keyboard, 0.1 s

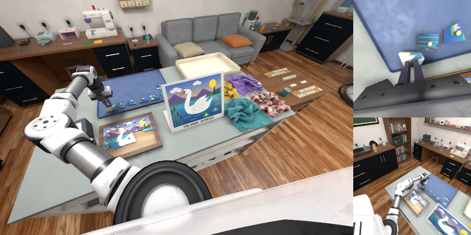R -430 546 511, -1 100 0, 96 1 29, 10. Base. Camera 612, 0 80 60, 100 0 0

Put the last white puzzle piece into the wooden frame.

> d21 r2 s19 q2 x10
